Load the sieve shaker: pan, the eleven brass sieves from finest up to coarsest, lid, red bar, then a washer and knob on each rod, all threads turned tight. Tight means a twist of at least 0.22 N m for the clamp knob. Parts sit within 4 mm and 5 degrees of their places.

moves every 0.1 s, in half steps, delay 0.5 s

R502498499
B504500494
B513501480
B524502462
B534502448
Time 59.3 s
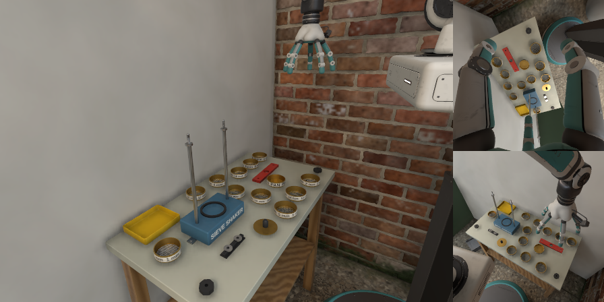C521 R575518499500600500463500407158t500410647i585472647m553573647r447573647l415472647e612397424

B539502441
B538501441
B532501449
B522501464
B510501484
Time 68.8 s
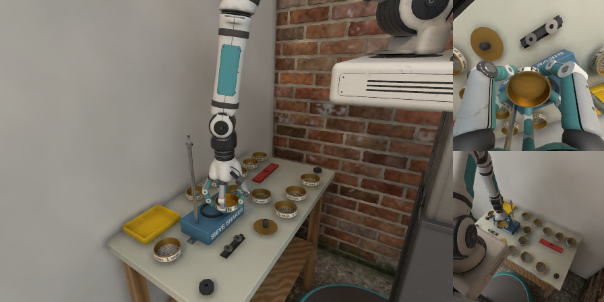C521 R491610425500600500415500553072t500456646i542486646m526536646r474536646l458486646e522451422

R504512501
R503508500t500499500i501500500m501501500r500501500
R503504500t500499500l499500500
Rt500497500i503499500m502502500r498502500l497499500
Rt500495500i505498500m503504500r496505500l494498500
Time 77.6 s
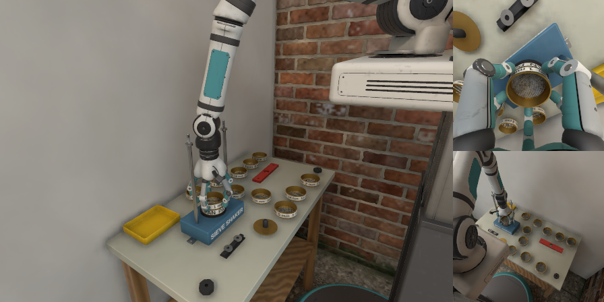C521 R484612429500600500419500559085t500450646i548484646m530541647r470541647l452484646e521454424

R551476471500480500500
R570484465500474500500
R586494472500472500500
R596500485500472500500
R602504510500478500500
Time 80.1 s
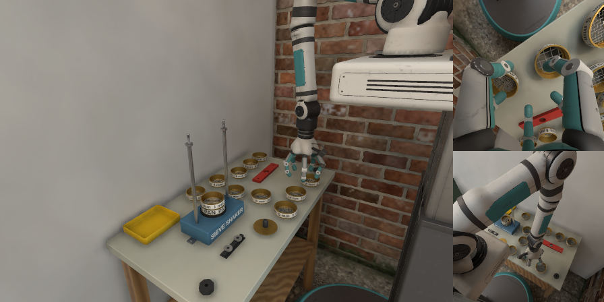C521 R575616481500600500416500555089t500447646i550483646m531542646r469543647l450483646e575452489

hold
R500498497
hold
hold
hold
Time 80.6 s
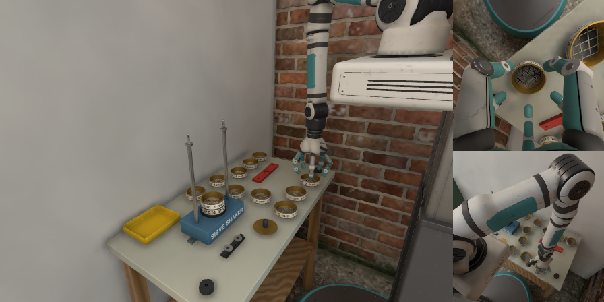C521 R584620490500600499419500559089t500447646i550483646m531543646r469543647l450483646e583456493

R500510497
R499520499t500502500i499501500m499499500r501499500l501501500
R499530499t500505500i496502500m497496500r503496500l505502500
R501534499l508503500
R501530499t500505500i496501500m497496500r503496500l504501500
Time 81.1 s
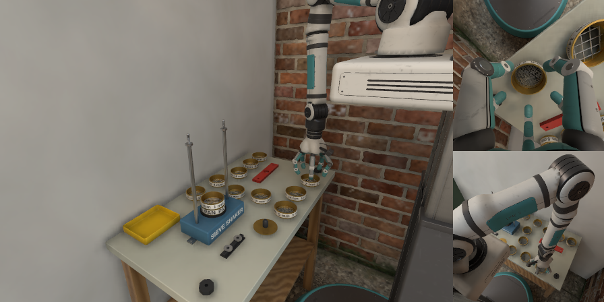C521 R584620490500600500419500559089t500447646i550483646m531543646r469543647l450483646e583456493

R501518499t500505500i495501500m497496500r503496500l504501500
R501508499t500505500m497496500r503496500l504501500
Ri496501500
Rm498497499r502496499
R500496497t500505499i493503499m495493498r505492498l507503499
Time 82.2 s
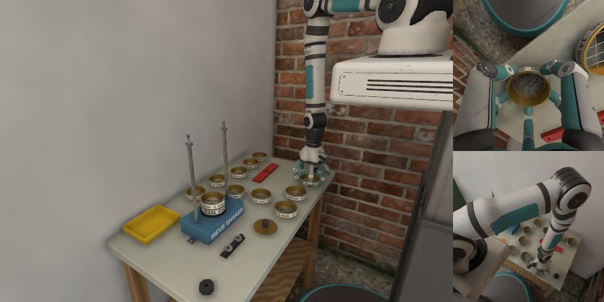C521 R583629490500600500419500559073t500455647i543486646m526536646r474536647l458486646e582464495

hold
hold
R500490497
R497482494
R486478480
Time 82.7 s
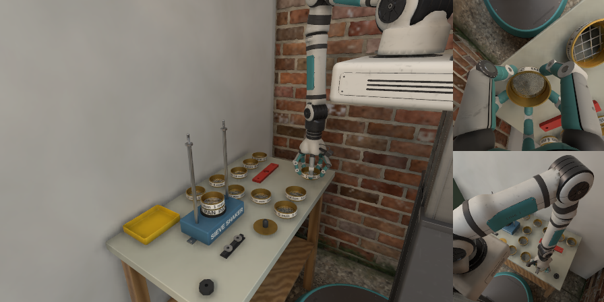C521 R583620490500600500419500559072t500456646i542486646m526536646r474536646l458486646e582456493

R469478464500496500500
R449478447500494500500
R434478433500492500500
R429478424500492500500
R427478423500490500500
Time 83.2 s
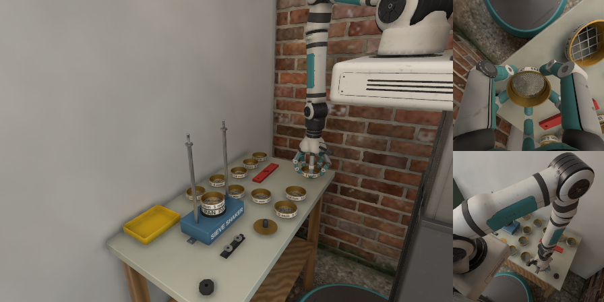C521 R583618489500600500419500559072t500456646i542486646m526536646r474536646l458486646e581453492

R427478426501490501500
R429480424500492503500
R429480424499492501500m492491497r506490497l511503497
R427478426499490501500
R427478426499490501500
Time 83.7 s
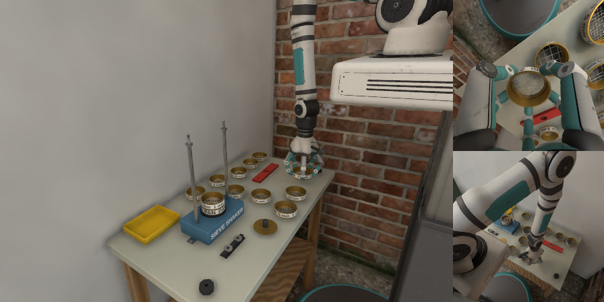C521 R567613473501600500416501554072t500456646i542486646m526536646r474536646l458486646e559448479

R429480427499490501500
R427480429499490501500
R426480430500490500500
R422480431500490500500
R420482433499490501500
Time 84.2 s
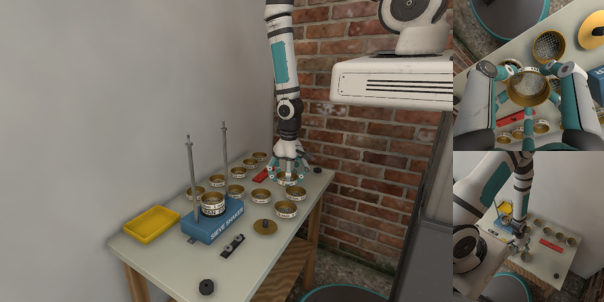C521 R547608453500600500411500546072t500456646i542486646m526536646r474536646l458486646e538443455

R419482440499492501500
R417482447i490502497m493491498r507491497
R409484461500502500500
R402486474500510500500
R401492498499520501500
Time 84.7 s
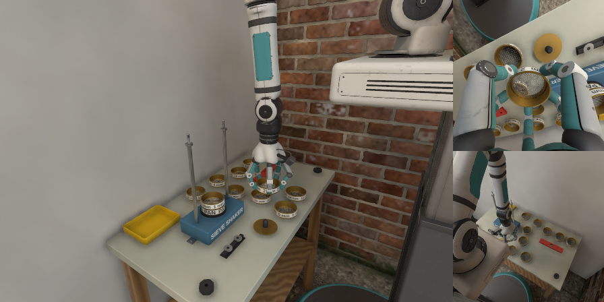C521 R526603433501600501407500538072t500456646i542486646m526536646r474536646l458486646e530438430

R405498519499528501500
R423504530499530501500
R439506530501526501500
R463512523501516501500
R482518513501508501500t500506499i492502498m495493498r506493498l509502498
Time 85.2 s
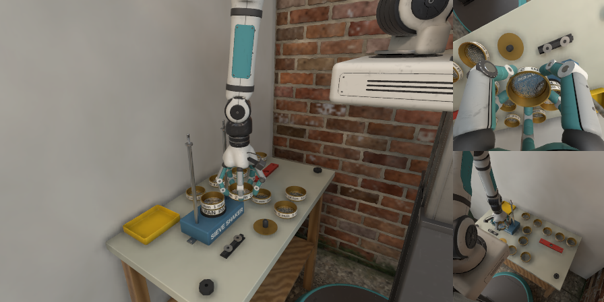C521 R501599422501600500408501540072t500456646i542486646m526536646r474536646l458486646e527439420

R494520506499504501500t500502499i497501499m498497499r502497499l503501499
R501518501t500499500i501500500m500501500r499500500l499500500
R504512501m500501500r499501500
R503508500501500501500m500501500
R501504501t500499500i501500500m501501500r500501500l499500500
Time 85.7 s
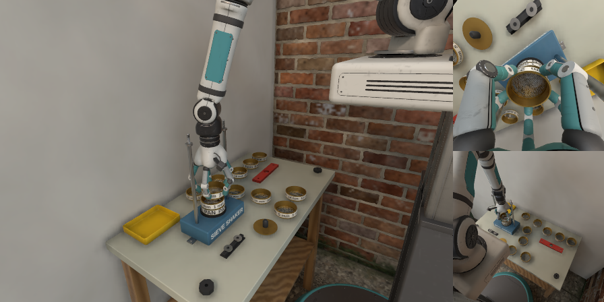C521 R485602429501600500419500558072t500456646i542486646m526536646r474536646l458486646e524446423

Rt500497500i503499500m502502500r499502500l498499500
Rt500494500i506498500m503504500r497504500l495498500
R503498500t500495500i505499500
Rt500497500
R503496500
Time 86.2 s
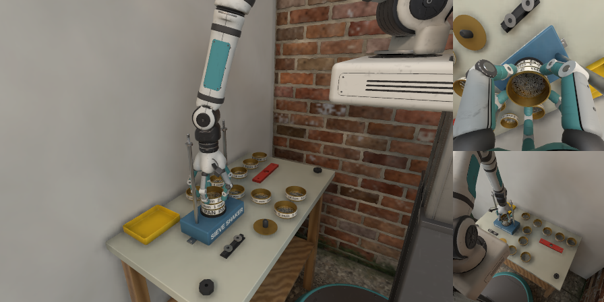C521 R484606429500600500419500559076t500454646i543486646m527537646r473537646l456486646e523449423

R503488500t500498500i502499500m502502500r499502500l498499500
R503476500
R511468494500496500500
R525468486500492500500
R545474474500484500500
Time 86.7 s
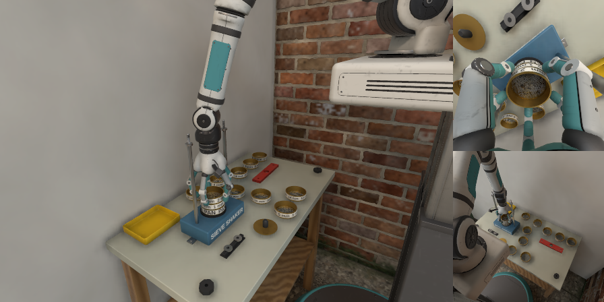C521 R484606429500600500419500559085t500449646i549484646m530541646r470541646l452484646e523449423

R562482465500478500500
R579492468500474500500
R587500479500474500500
R592506503499478499500
R591510530499484499500
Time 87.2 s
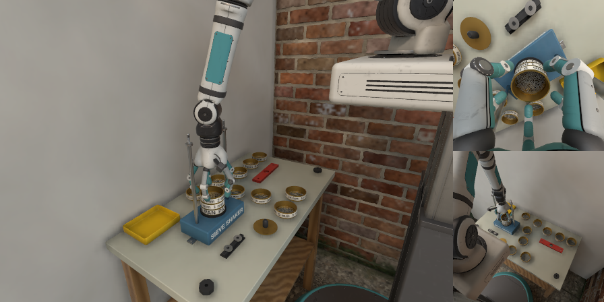C521 R487600427500600500417500556089t500447646i550484646m531543646r469542646l450483646e526442421

R581516560500492500500
R566518581
R548520594500504500500
R529522602500506500500
R507522605500510500500
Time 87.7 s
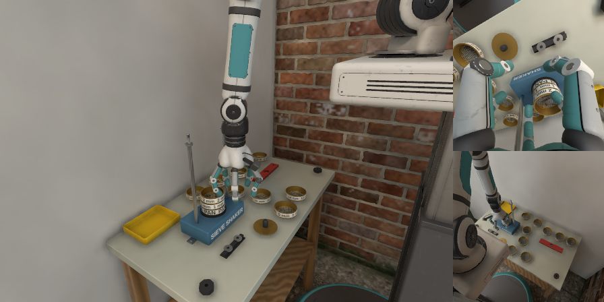C521 R509600423500600500407500537089t500447646i550484646m531543646r469542646l450483646e529437422

R484520605500512500500
R463518601500512500500
R450518594500512500500
R440520590500512500500
R434518584500512500500
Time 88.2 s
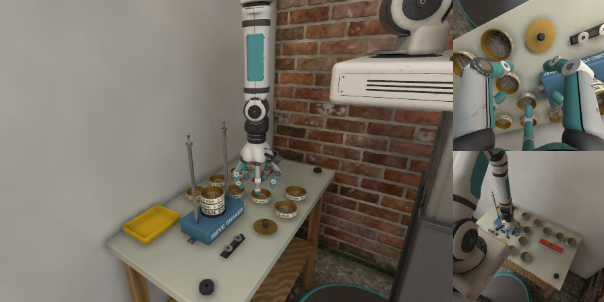C521 R522606446500600500407500537089t500447646i550484646m531543646r469542646l450483646e532443444

R430518580501512501500
R426518576501512501500
R427518574501512501500
R430518569501512501500
R443516556500510500500
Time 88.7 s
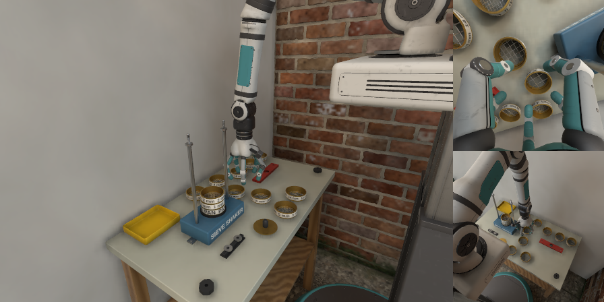C521 R509612472500600499412501548089t500447646i550484646m531543646r469542646l450483646e535453457

R457516541500506500500
R475514526501504501500
R492514511
R500508503
hold
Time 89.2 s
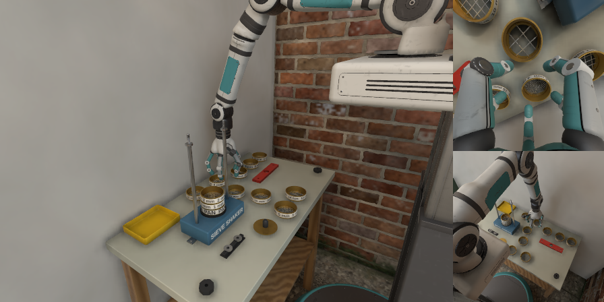C521 R490617491500600500418500557089t500447646i550484646m531543646r469542646l450483646e533468461

hold
hold
R501508501
R501518501t500501500i499501500m499499500r501499500l501501500
R503528500t500505500i495502500m497496500r503496500l504502500
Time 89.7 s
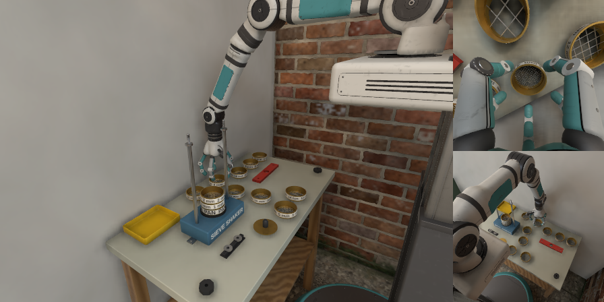C521 R485620496500600500419500559089t500447646i550484646m531543646r469542646l450483646e533474462

R503532500t500508500i492503500
R501528499t500505500i496501500m497496500r503496500l504502500
R500518500t500504500i496501500m497496500r503496500l504501500
R503508500t500504500i496501500m497496500r503496500l504501500
Rl504501500
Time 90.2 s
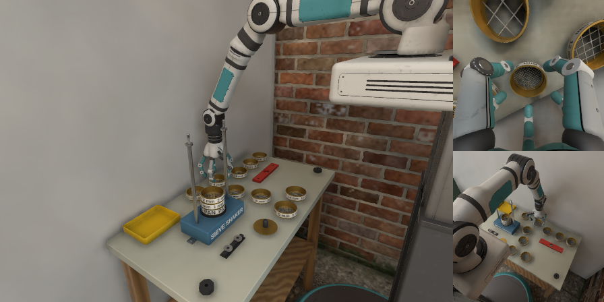C521 R485624496500600500419500559087t500448646i549484646m531542646r470542646l451484646e533478462

Rt500502500i498501500
R501496501t500505498i493502498m495494498r505493498l507502498
R501484501t500508498i489504497m492490497r507489497l511504497
R501468501
R501456499m493491497
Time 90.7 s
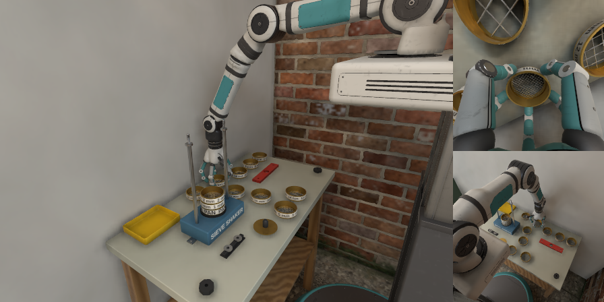C521 R485629496500600500419500559075t500455647i543486646m527537647r473537647l456486646e533482462

R504458499i490503498m494491497
R503472500
hold
hold
hold
R503488500
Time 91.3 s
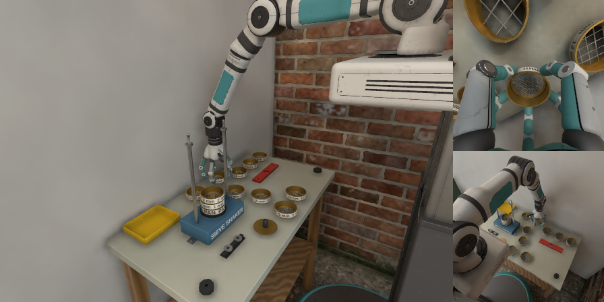C521 R485622496500600500419500559072t500456646i542487646m526536646r474536646l458486646e533475462

R507480496
R521476481
R539476463500498500500
R556472446500496500500
R569472433500494500500
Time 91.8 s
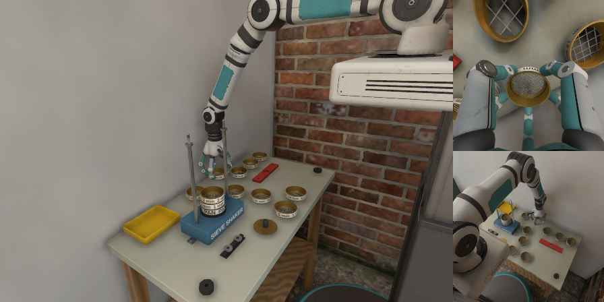C521 R485620496500600500419500559072t500456646i542486646m526535646r474536646l458486646e533474462

R574472424499494499500
R576472423499494499500
R573472423500492500500
R571472419500492500500
R566470416499492499500
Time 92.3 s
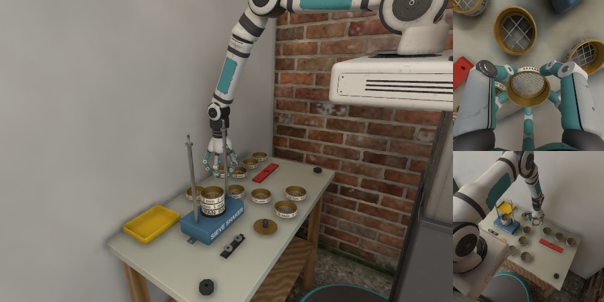C521 R494614487500600500418500557072t500456646i542486646m526535646r474536646l458486646e534459459

R559470412499490499500
R544470406499490499500
R530470401500488500500
R507470398500488500500
R488470398500488500500
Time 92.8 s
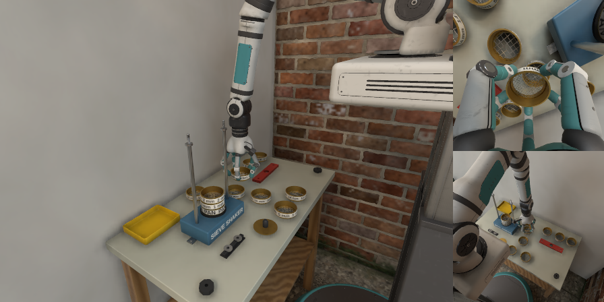C521 R513607466500600501414500552072t500456646i542486646m526535646r474536646l458486646e535444452

R465472404499490499500
R448474413499494499500i489502498m495491498r508491497
R429478433500500500500
R416482457500508500500
R405490491499516501500
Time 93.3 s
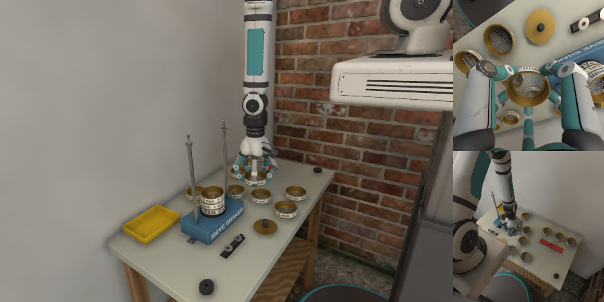C521 R520599440500600500410500543072t500455646i542486646m526535646r474536646l458486646e533435433

R404498518499524501500
R417504533499526501500t500508498i489503497m493492497r506490497l509503498
R437506533499522501500
R462512524499514501500
R482518513501508501500t500506498i492503498m495494498r504493498l507502498
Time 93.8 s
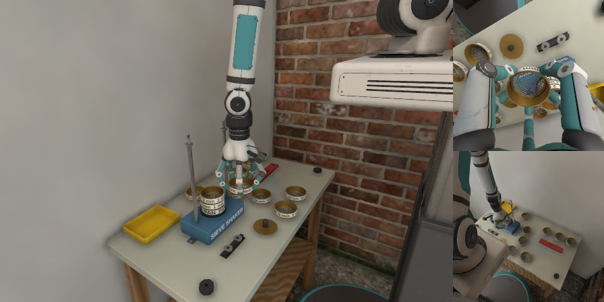C521 R502594422501600501410500543072t500455646i542486646m527535646r475536646l458486646e530434419

R494520506t500502500i497501500m499498500r502498500l503501500
R501516501t500499500i501500500m501500500r500501500l500501500
R504512501m501500500l499500500
R503508500t500499500i501499500m501501500r500501500
R501504501t500499500r499501500l499500500
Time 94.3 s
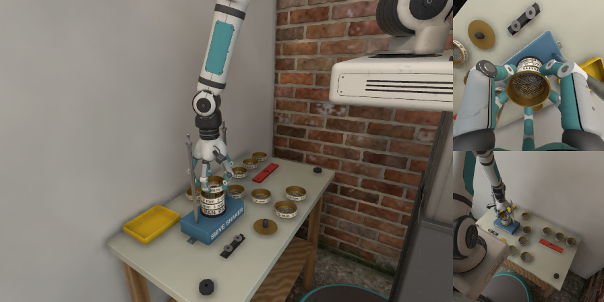C521 R484597429500600499419501559072t500455646i542486646m526535646r474536646l458486646e526442423

Rt500497500i503499500m502502500r498502500l497499500
Rt500495500i505498500m503504500r497504500l495498500
R503498500t500496500i505499500m502504500r497504500
hold
R503496500m500502500
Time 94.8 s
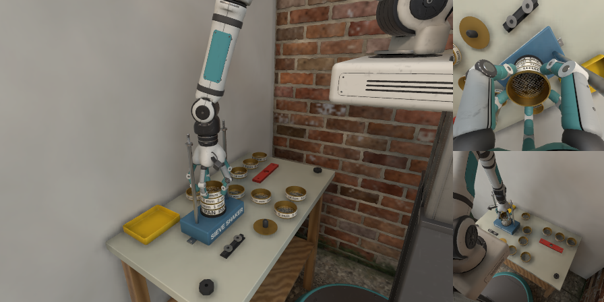C521 R484601429500600500419500559076t500453646i544485647m528536646r474537646l456486646e525445423

R503486500t500498500i502500500m501503500r498502500l498499500
R504476499
R511466494500498500500
R524464484500494500500
R545472471500488500500
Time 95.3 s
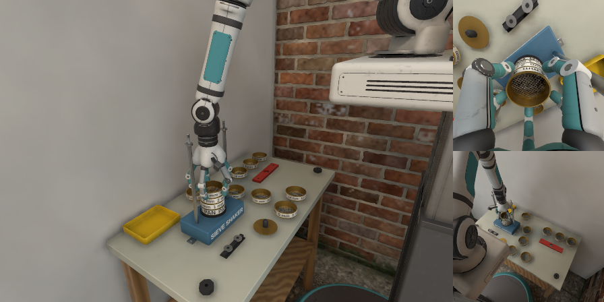C521 R484601429500600500419500559085t500449646i549484647m530540646r471541646l452484646e525445423

R568484463500484500500
R583496464500480500500
R590504476500480500500
R596518496499486499500
R599532513
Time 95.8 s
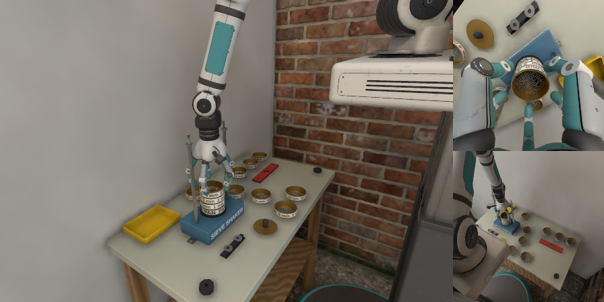C521 R487594427500600500418500557089t500447646i550484646m531543646r469543646l450484646e529437421

R595542529500504500500
R591546536500510500500
R590548540500512500500
R587550543500514500500
R584550543500514500500
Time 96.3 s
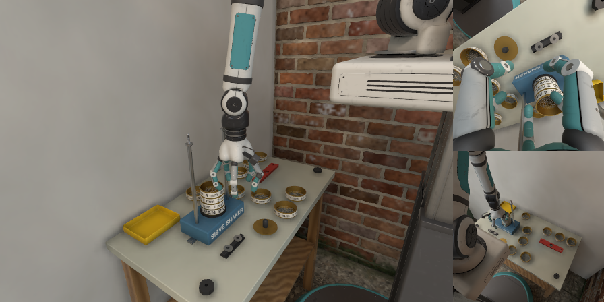C521 R509596421500600500410500544089t500447646i550484646m531543646r469543646l450483646e530434420

R580548542500512500500
R568542533500510500500
R551536525501508499500
R530528515503506500500
R514522506
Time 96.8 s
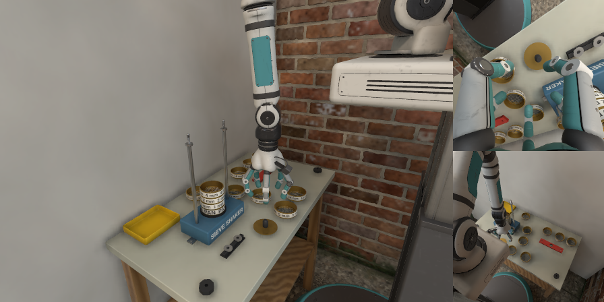C521 R533609431500600500415500553089t500447646i550484646m531543646r469543646l450483646e527446436

hold
R501502501
hold
hold
R503508500
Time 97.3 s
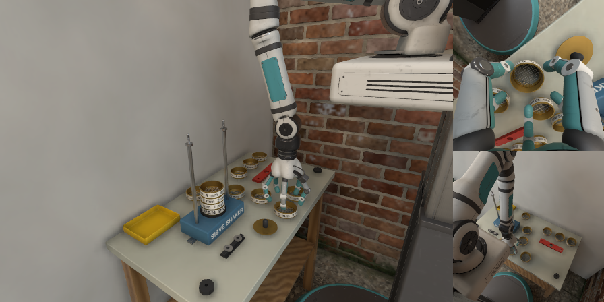C521 R546619438500600500419500559089t500447646i550484646m531543646r469543646l450483646e527458447

R501520499t500502500i498500500m499499500r501499500l501501500
R501530499t500505500i495501500m497496500r503496500l504502500
R501534501
R501528501t500505500i495502500m497496500r503496500l504501500
R503518500t500505500i495502500m497496500r503496500l504501500
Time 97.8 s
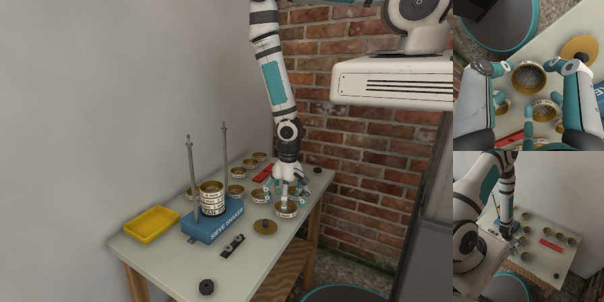C521 R546620438500600501419500559089t500447646i550484646m531543646r469543646l450483646e527459447

R503508500t500505500i495502500m497496500r503496500l504501500
Rr502496500l504501500
Rt500501500r501498500l502501500
R503496500t500505499i493502498m496494498r504494498l506502499
R503484500t500508498i488504497m493490497r507490497l511503498
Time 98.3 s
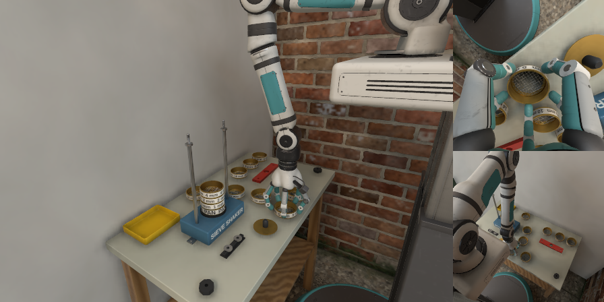C521 R546628438500600500419500559079t500453647i545485647m528539646r472539646l454485646e526467448

R501470501t500509498m493490497r508489497
R501460501l511504497
R503458500r507491497l510504497
R503472500
hold
hold
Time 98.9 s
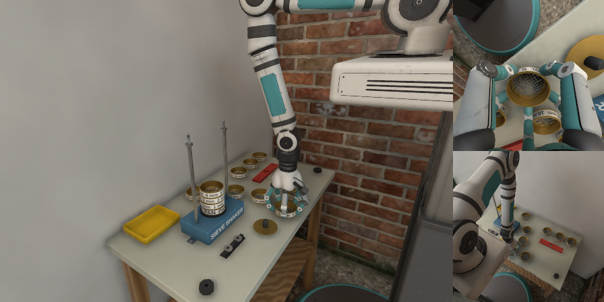C521 R546627438500600501419500559073t500456647i542487646m526536646r474536646l457486646e526464448

hold
R503498500
R501492499
R500482497
R489470492
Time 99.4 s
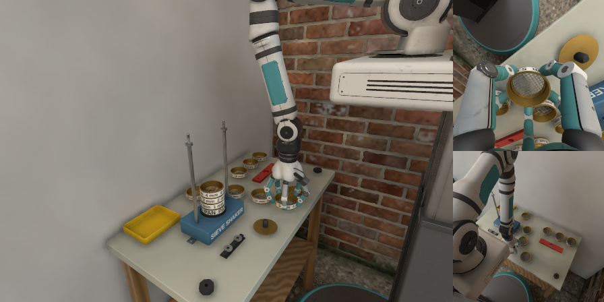C521 R546621439500600501419500559072t500456647i542487646m526536646r474536646l458486646e527458447

R470460482
R452448469
R435440461
R425436457
R422436457499498501500
R419438463497496500500
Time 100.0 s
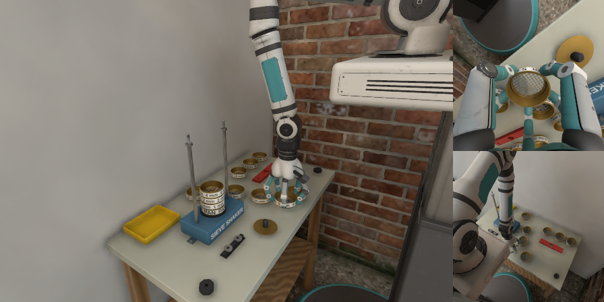C521 R544616437500600501419500559072t500456647i542487646m526536646r474536646l458486646e527452443

R416440465499496499500
R411446471500496500500
R405452477500494500500i488503497
R402466494
R400480514499500501500
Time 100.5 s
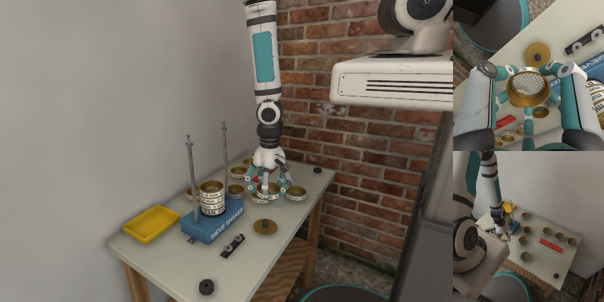C521 R525600426500600500419500558072t500456647i542487646m526536646r474536646l458486646e530435424

R410496532499504501500
R425504539500506503500
R449510534501506501500
R471516522
R487520510500502500500t500504499i494501499m497495499r504495499l505501499
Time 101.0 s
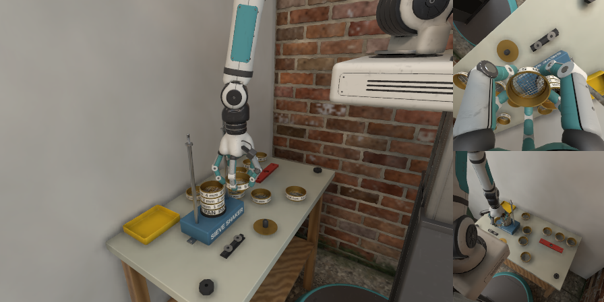C521 R500589421501600500417501555072t500456647i542486646m526536646r474536646l458486646e532431418

R499520504t500501500i499500500m500499500r500499500l501500500
R504516501t500499500i501500500m500501500r500501500l499500500
R504512501m500501500r499501500
R503506500t500499500i501500500m500501500l499500500
R503502500t500499500m501501500r499501500l499500500
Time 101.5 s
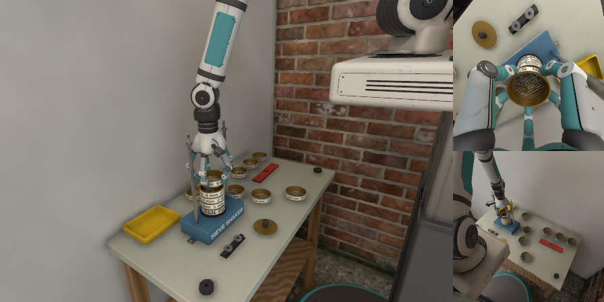C521 R484592429501600500419500558072t500456647i542486646m526536646r474536646l458486646e528438422

Rt500494500i505498500m503504500r497504500l495498500
Ri505498500m503504500l495498500
hold
hold
R503486500t500498500i503499500m502502500r499502500l498499500
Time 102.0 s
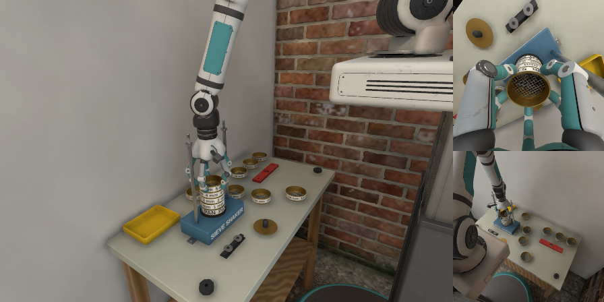C521 R484596429501600500419500559076t500454647i544486647m527537646r473538646l456486646e527441423

R504474499
R513468493499498501500r499501500
R527468484500494500500l499500500
R548476471500490500500
R565486463500488500500
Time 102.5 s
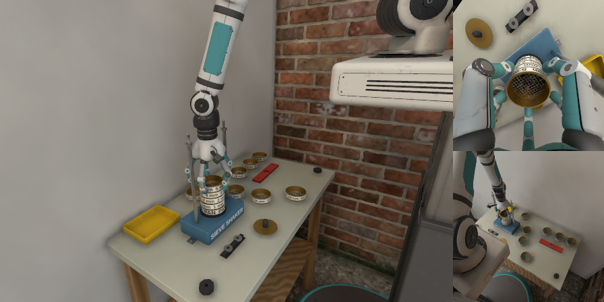C521 R484596429501600500419500559086t500448647i548484647m530541646r470541646l451484646e527440423

R579494468500486500500
R585500482500484500500
R588506510500484500500
R585512542500486500500
R574518570500490500500
